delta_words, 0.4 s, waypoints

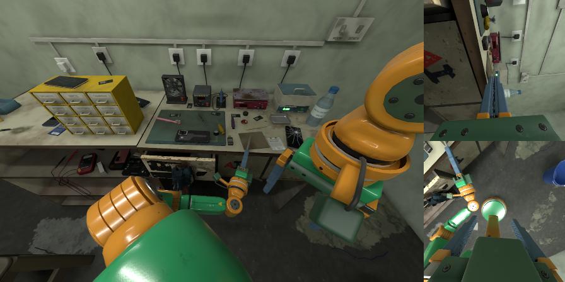R 147 273 93, 0 100 0, 70 0 -71, 80. L 145 471 364, 35 0 94, 1 -100 0, 1. Camera 492, 0 73 68, 100 0 0

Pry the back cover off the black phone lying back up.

R right 0 tipaway 0 L right 6 down 17 away 4 tipaway 0 close 1
